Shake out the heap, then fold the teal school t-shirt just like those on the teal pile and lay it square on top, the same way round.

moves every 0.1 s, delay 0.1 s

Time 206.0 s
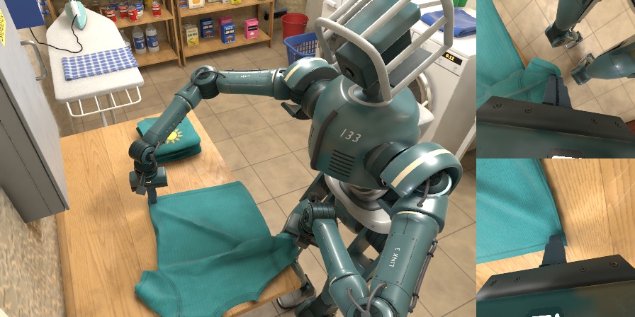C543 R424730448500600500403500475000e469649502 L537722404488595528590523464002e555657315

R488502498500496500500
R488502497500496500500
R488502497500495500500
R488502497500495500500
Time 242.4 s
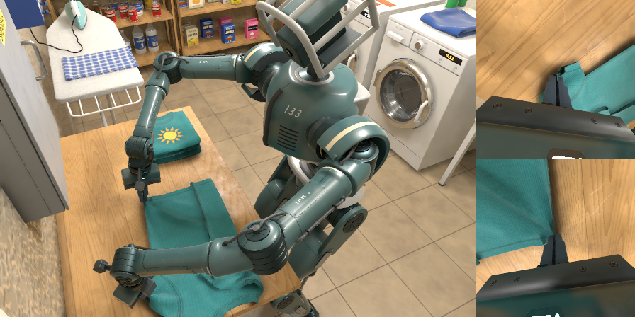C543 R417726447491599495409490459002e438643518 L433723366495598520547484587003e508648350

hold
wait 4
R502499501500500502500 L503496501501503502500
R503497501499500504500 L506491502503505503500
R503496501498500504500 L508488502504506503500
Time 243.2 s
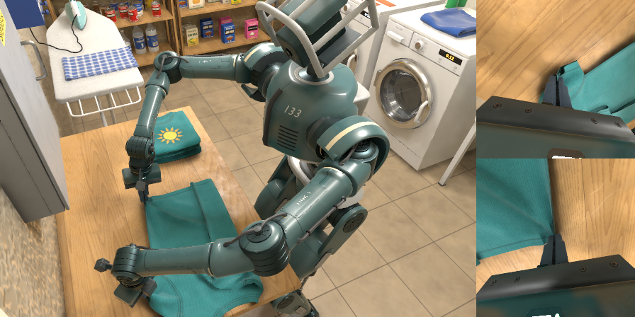C543 R417726448489599495409488459002e438643518 L433721367494598521549484586003e508647349

R503496501498500504500 L508488503504507503500
R503496501498500504500 L509488504503507504500
R503496501498500504500 L509488504503507504500
R503496502498500504500 L510489504503507504500
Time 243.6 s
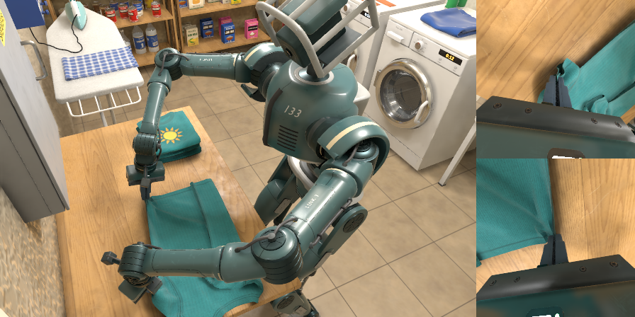C543 R419724448483598492410481460002e438642522 L437716368491596527559483579003e515645343

R504497502499500504500 L510490504504507504500
R504497501499500504500 L510490504503507504500
R504497501498500504500 L510490505502507504500
R504497502498500503500e500495506 L510490505502507505500
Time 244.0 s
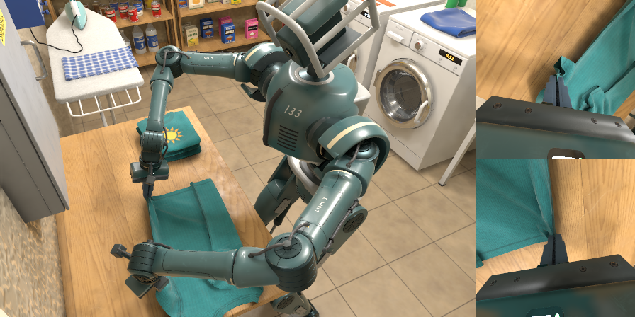C543 R420723449478597490412476460002e439641523 L441712369488594532567484572003e520644340

R505497502498500503500 L511489505502507505500
R505496502499500504500 L512490505502507505500
R505497502499500504500 L512491505502507505500
R505497502498500504500 L511492505502507505500
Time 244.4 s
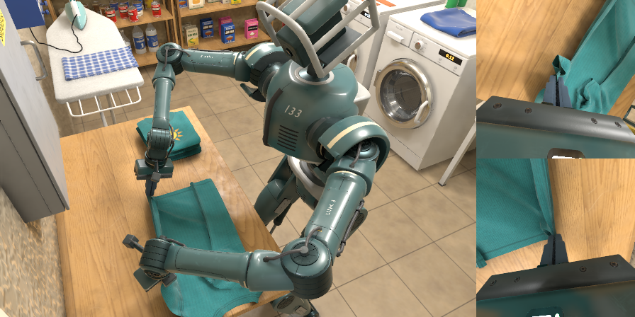C543 R423721450472595487413469461002e439640526 L447707372484592536576489564003e528643335

R505497502498500504500 L511492505502507505500
R505497502499500504500 L512493506502507505500
R505498502499500503500 L512494506501506505500
R506498502498500503500 L512495506501506505500
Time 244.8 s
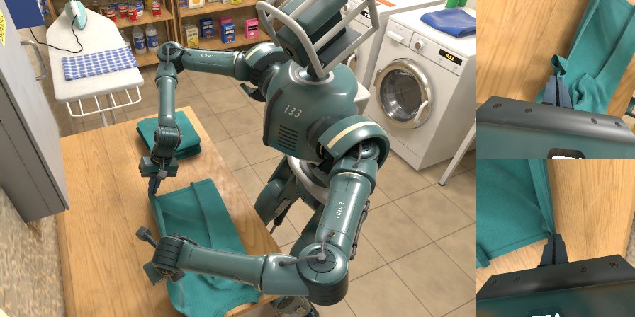C543 R425720450467593485415464461002e440640528 L452704374481590539583493556003e534642332

R506498503498500503500 L512495505501507506500
R506498503499500503500 L512495505500507506500
R505498502499500503500 L512496505500507506500
R505498502499500504500 L511497506500507505500
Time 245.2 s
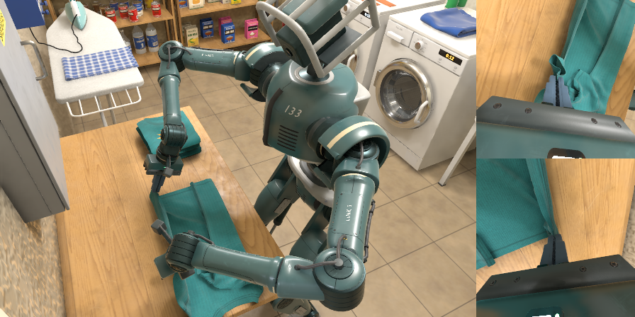C543 R427719451464592483416460462002e440640530 L456702376477588541587500549003e539643331

R505499502498500504500 L512498506500506505500
R505500502498500503500 L512499506500506507500
R505500502499500503500 L512500505499507508500e516497496
R505500502499500503500 L511502505498506507500e514499497
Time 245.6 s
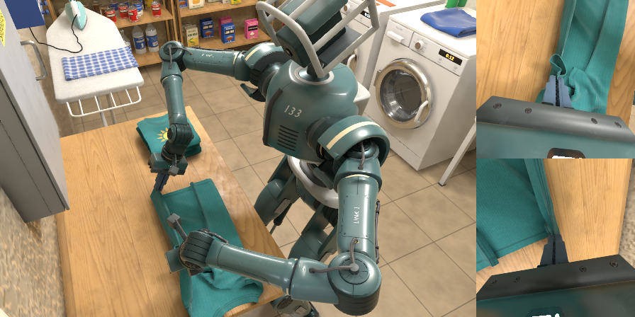C543 R430719452459589481419455463002e441641531 L462702379472586543592510539003e547643329

R505501502498500504500 L511503505497506507500e514499497
R505501502498500504500 L512504506497506508500e514502498
R505501502499500503500 L511503505497506508500
R505501502499500503500 L511504505498506507500
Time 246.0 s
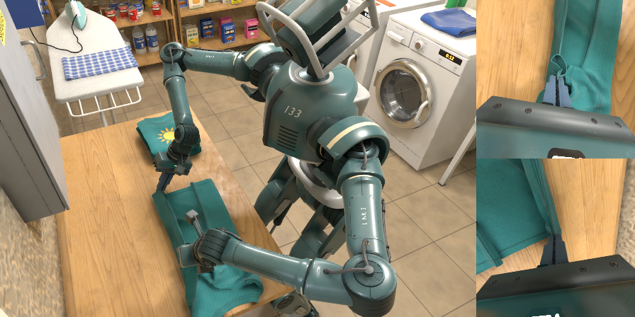C543 R432719453454586479421450464002e441642532 L466703381466584542593522530003e553643327

R504502502499500503500 L511505505498506507500
R504502502498500503500 L511506506496506508500
R505502502498500503500 L511506506495506508500
R505502502499500503500 L511507505495506508500
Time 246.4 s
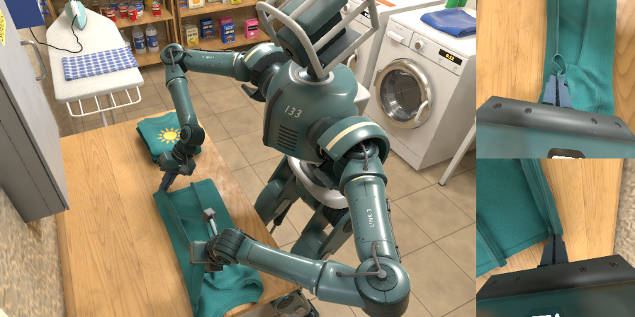C543 R434720454451584477424446466002e441644533 L471706383461582541592534521003e558644327

R504502502499500503500 L511507504495506508500
R504502501499500503500 L511508505495505508500
R504503502499500503500 L510508505495505508500
R504503502499500503500 L509508505495506508500
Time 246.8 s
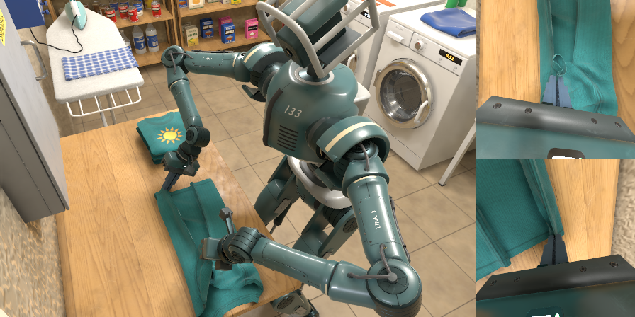C543 R436721455447581476426442466002e442646533 L475709385454580538588546511003e564646327

R504503502499500502500 L508507504495506507500
R504502501499500502500 L508508503495505506500
R503503501499500502500 L507508503495504505500
R503503501499500502500e499500498 L507508503495503505500
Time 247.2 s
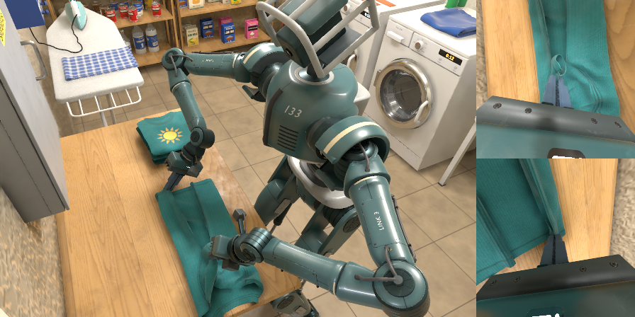C543 R437722456445579475428439467002e442648533 L479712386449579535584554500003e567647327

R503503502499500502500e500501497 L506508503496503505500
R502502501e500502500 L506507503496504504500
R503503501499500501500 L505507503495504504500
R502503501499500502500 L505508503495504504500
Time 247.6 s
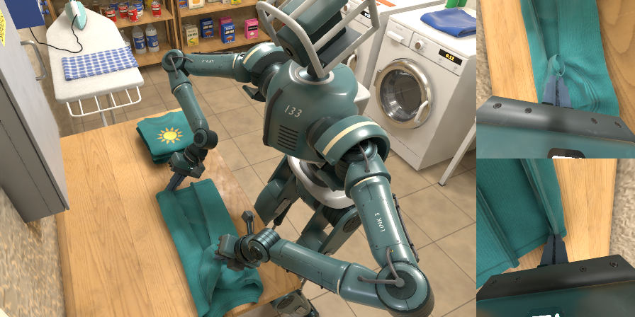C543 R438723456443578474429437468002e442649533 L481716387446578533580559492003e568648327

R502503501 L504507502495503504500
R501502501500500501500 L502504501497502503500
hold
hold
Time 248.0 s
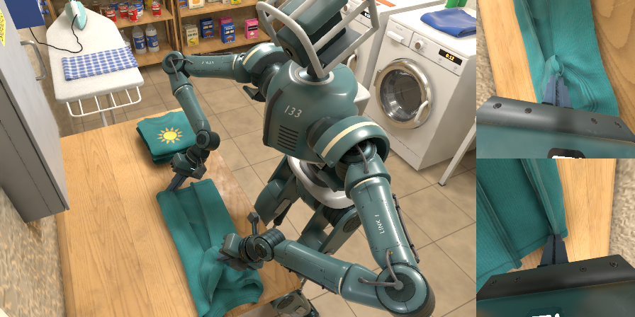C543 R439724456442577473430436468002e442650533 L482718388444577531577562487003e569650328

R500500500
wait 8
R502501501 L502501501
R505501501 L504501501
R506501502500500499500 L505501501
R506502502 L505502502
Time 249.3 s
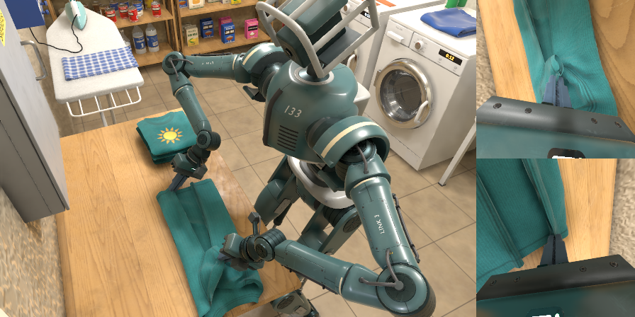C543 R440725457442577473430436468002e442651533 L482718388444577531577562487003e570650328

R506502502501500499500 L505502502
R506502502501500499500 L504501501
R506501502 L504501501
R505501502500500499500 L505502502
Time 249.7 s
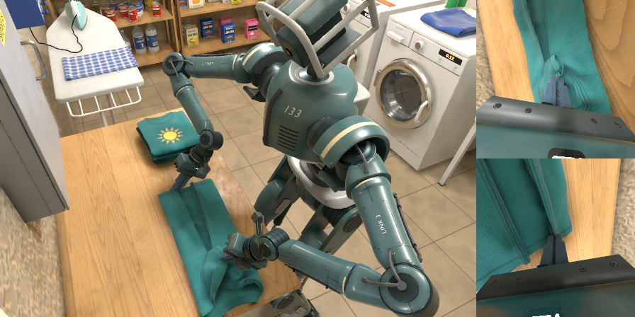C543 R442725458443578474429437467002e442651533 L484718389444577531577562488003e571650328

R503501501
hold
hold
hold
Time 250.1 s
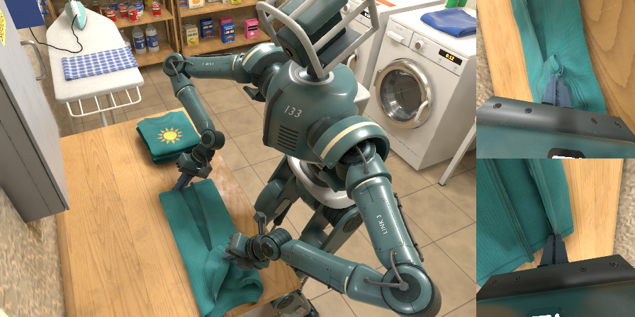C543 R444726458444579474428438467002e442652533 L486719389444577531577562488003e572650328

hold
hold
R500500500500500500510 L500500500500500500510
R500500500500500500507 L500500500500500500506
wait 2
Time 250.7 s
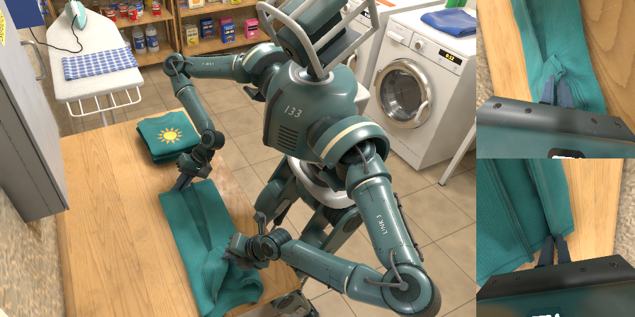C543 R444726458444579474428438467008e442652533 L486719389444577531577562488008e572650328

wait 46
R500500500500500500510 L500500500500500500508
hold
hold
hold
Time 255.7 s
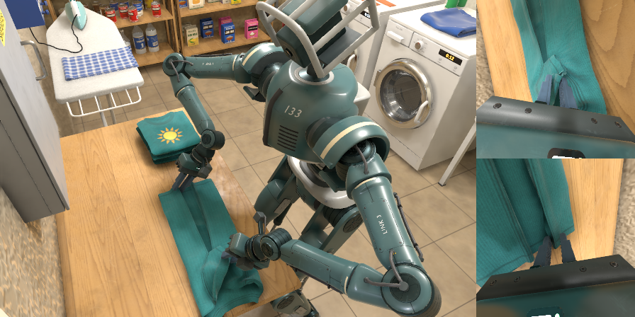C543 R444726458444579474428438467018e442652533 L486719389444577531577562488016e572650328

R501499500501501498500 L500499500
R502499501501502495500 L501498499
R503497502501502494503 L503495498500500500503
R505494503502502493500 L505493497
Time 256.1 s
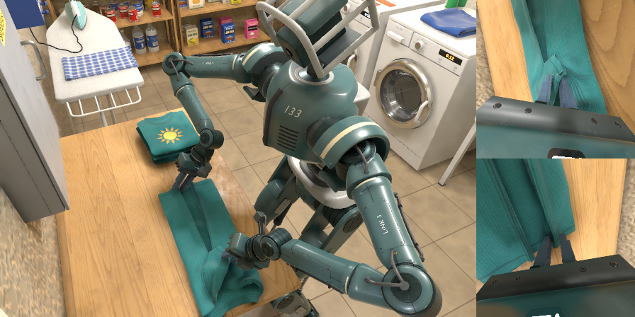C543 R445725459448582476424443468019e442651534 L486718389444577531577562487019e573649328

R507491503502502493504 L507490496
R509489503501503493500 L509488495
R510487504501503493500 L510486494500500500503
R510485505502502493500 L511484494
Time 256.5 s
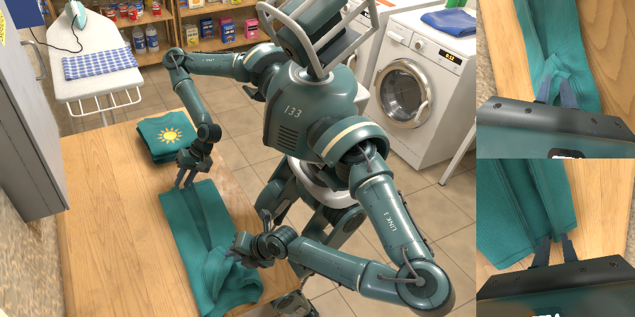C543 R448720460456587480418452470023e442647535 L490713387444577531578562487022e580646329

R508488504501501494500e501488504 L509487495
R504494502501501497500 L504494498
hold
R500501499500500500500 L499500500
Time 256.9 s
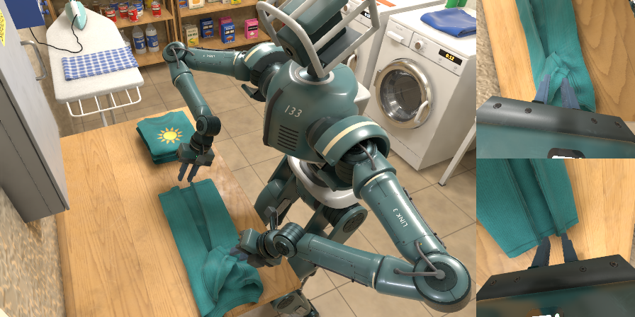C543 R450717461460590482415456471023e442644536 L492710386444577531578562487022e584644330

R500500500
hold
R500500500
hold
L500500499
hold
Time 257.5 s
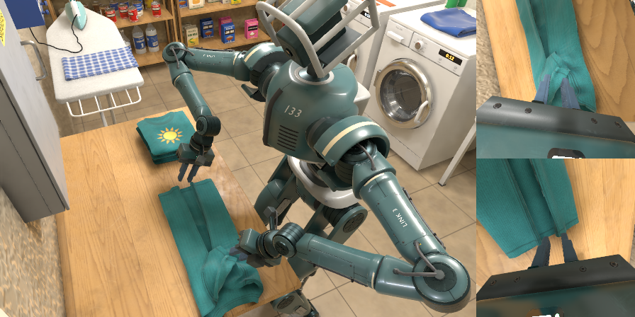C543 R450717461460590482415456471023e442644536 L492710386444577531578562487022e584644330

hold
hold
R497498499499506496503 L498500501496503496500
R495496498498513492500 L496500503493505491503
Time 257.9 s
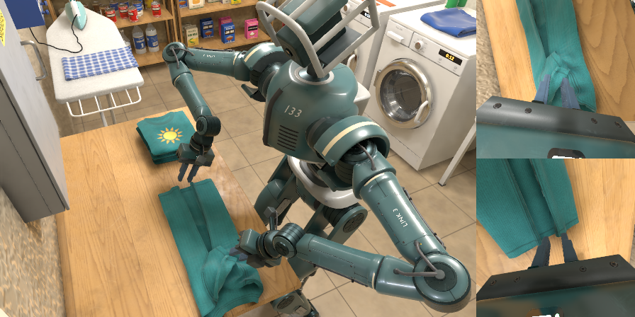C543 R450717461461591483413458474025e442644536 L492710386446579530579560485022e582645330

R493495498498516490500 L495501506491507489500
R494496498498515490500 L495501508491507489500e459497494
R494497498497515491500 L495500509491507489500e457497496
R494499499497515491503 L495500510491507489503e455497499
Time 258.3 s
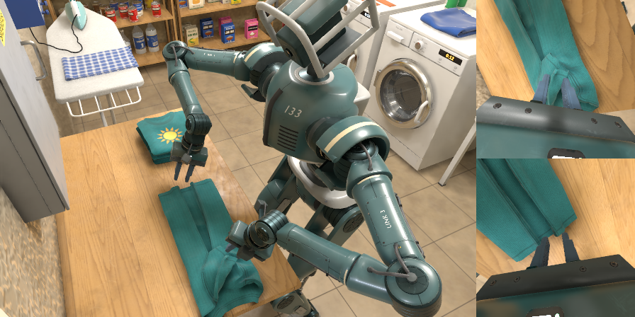C543 R447715460470595487405469493026e442643536 L490710388460588525584546472025e571645327

R494500499498516492500 L495502512491507489500
R493500499500517493500 L495502513491507490500
R493501498500516493500 L494501517493507492500
R493501498500516493500 L492501520494508494500
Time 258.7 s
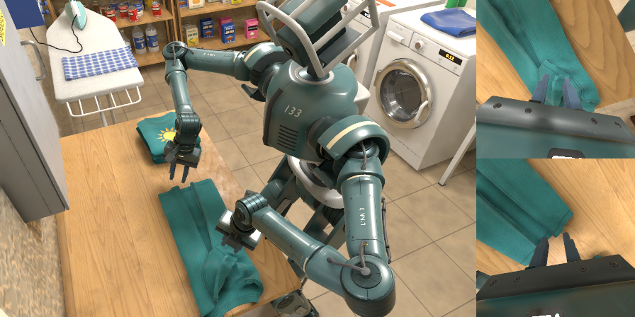C543 R444715459479598492404481520029e442643535 L488710395478596515586527457028e547643329

R493501498500516494500 L491502523495508496500
R493501498500517494500 L490502526496508496503
R493502498500517493500 L489502529496508496500
R493502498500516493503e498499495 L488502531496509496500
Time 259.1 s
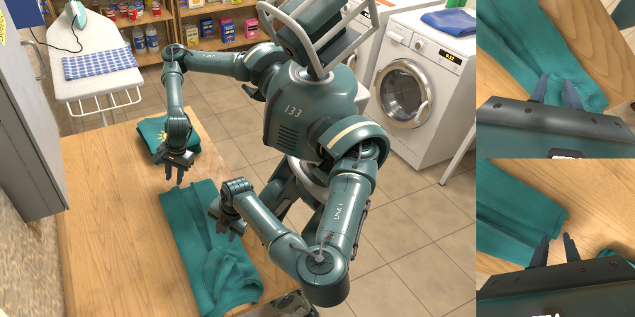C543 R441716458488599497410490543029e441644533 L483711405486598510582518445031e528644335

R493502498499516494500 L488503532496509496500e456498527
R493501498499516494500 L488503531496508497500
R494502499500516494500 L488503531495508497500
R495502498500516493500 L489504531496508496500
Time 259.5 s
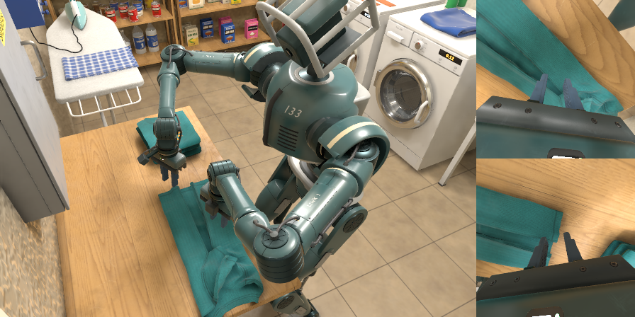C543 R438717458496600498422498563032e441644532 L478712419492600505575509435031e510644347

R495502498500517493500 L488503530496508498500
R496502498500517494500 L488503528497508499500
R497502498500516494500 L489503528497508500500
R498502499500516494503 L489504528497507500500
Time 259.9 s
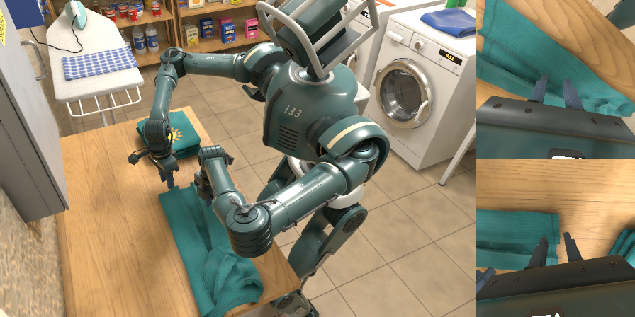C543 R437717457505600499441504580032e441646531 L473713432495600500567503426031e499645361

R499502499500516493500 L490505528497507500500
R500502499500515494500 L490505529497507500503
R500502499499510496500 L490505529497508501500
R500502500 L490505529497508501500
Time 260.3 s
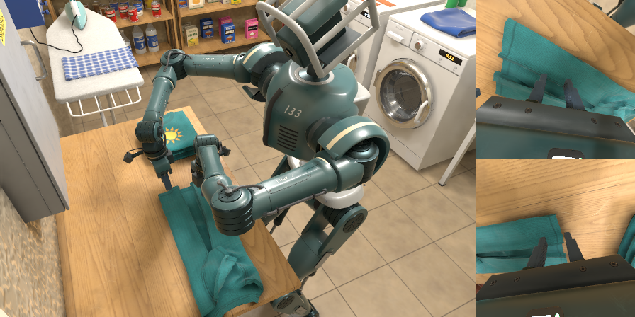C543 R436718456513599497458508590035e441647531 L470715442496600497560500420034e493646371

R500503501500500500500 L490505528497508500500
R500503500 L490505529497507500500
R500503500 L491506529497507500500
R500503500 L491506529497507500500
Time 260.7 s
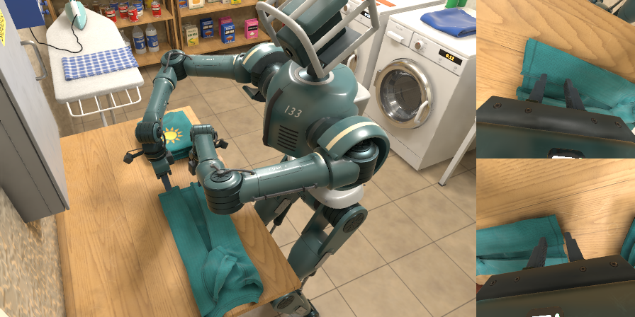C543 R436719456513599496459509591035e441648531 L465718456495600492549495413034e487647390

R500503500 L491506529497507501500
R500502500 L491506527497507501500
R500501500 L494504517498505500500
hold
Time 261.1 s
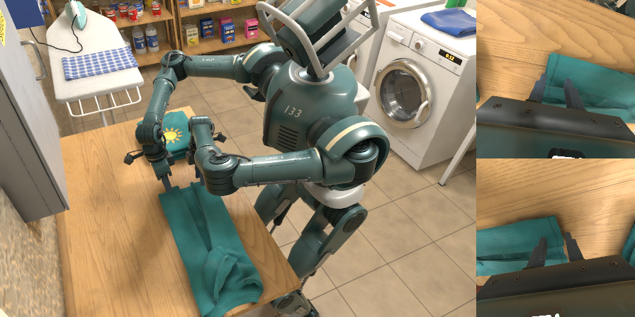C543 R436720456513599496459509591035e441648531 L462720467495599488541491409034e485649403

hold
hold
R500505499 L500505501
R500510498 L500510502
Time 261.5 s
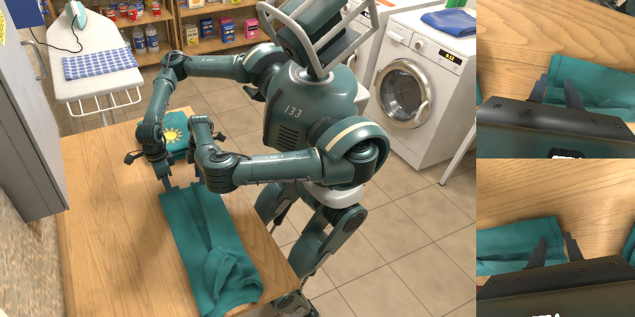C543 R436721456513599496459509591035e441649531 L462720467494599488541491409034e485649403

R500512498 L500512502
R500511498 L501510502
R500510499 L501509501
R500508499 L500508501
